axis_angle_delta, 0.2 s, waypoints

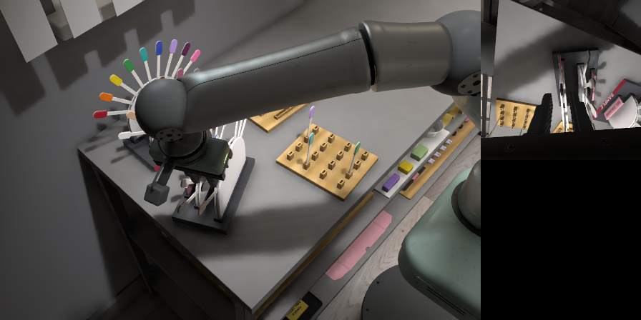R 411 440 203, 12 -26 -96, 90 44 0, 22. Camera 21 716 793, 48 -44 -76, -71 -70 -4

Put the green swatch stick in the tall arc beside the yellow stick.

position: -0.7 -2.1 2.0; rotation: 0.06 -0.08 -1.00 0.6
